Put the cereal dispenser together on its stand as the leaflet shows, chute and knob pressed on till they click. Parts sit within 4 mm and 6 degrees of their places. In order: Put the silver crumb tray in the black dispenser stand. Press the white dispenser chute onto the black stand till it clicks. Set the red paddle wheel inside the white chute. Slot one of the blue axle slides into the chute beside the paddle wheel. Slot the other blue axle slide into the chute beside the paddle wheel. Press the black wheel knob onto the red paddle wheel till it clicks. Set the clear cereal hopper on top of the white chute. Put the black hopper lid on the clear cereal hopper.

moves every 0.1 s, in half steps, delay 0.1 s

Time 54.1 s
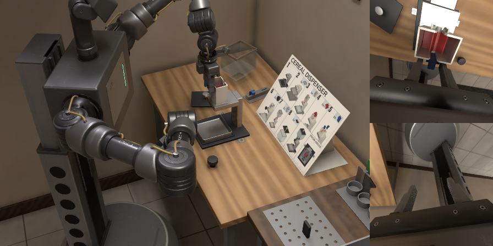C539 R462791554459585534436500423068e482718470 L509777640500600499534500406036e499682695

hold
hold
L500474500
L503452503500504500500
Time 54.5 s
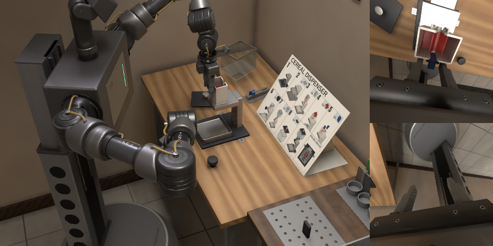C539 R462791554459585534436500423068e482718470 L509777640500600499534499406036e499682696

L514444513499516497500
L529458528497532497500
L558470552495544496500e469498545
L580482571495548496500
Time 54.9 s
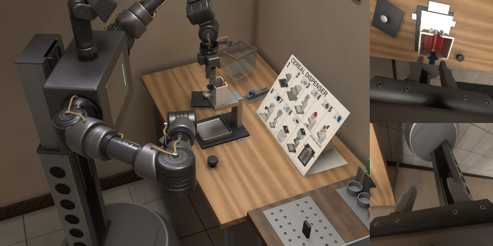C539 R461791554459585534436500423068e482718470 L512768642501600498524498403036e494678699

L590498582495550496500
L589518584496550494500
L582544581497550492500
L575564573498552490500
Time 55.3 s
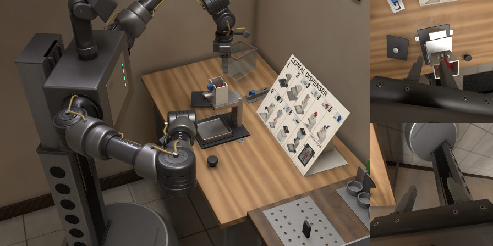C539 R462791554459585534436500423068e482718470 L528767657502600494490494401036e490682709

L564582568498552490500e512568527
L556594565498552490500e513582530
L551600562498550490500e514594528
L549600562498548490500e509586524
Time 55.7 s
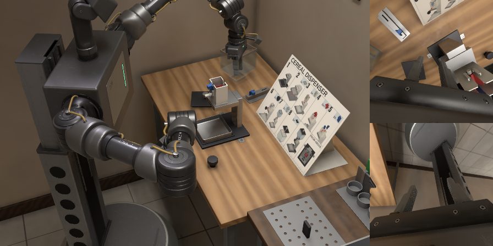C539 R462791554459585534436500423068e482718470 L542782671505599490455493411036e492695715

L550598564498548490500e511582514
L554594566499548488500
L554588564499548488500
L552582559500544489500e521556488
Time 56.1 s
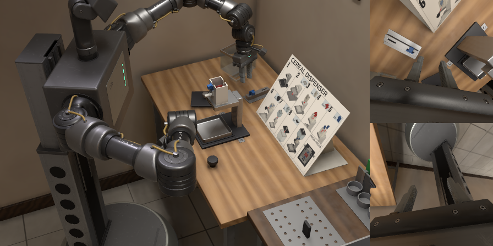C539 R462791554459585534436500423068e482718470 L552801684507599486428495431036e494711717

L541564545500534491500
L527548528501524494500
L512524512500512496500
L504508502
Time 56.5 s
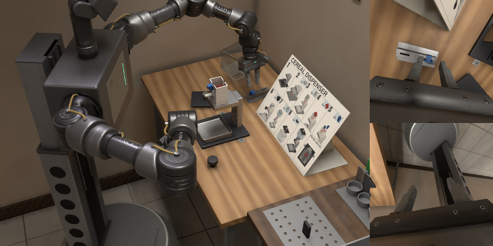C539 R462791554459585534436500423068e482718470 L560814694508598483413499451036e498720714

hold
hold
hold
L501526498
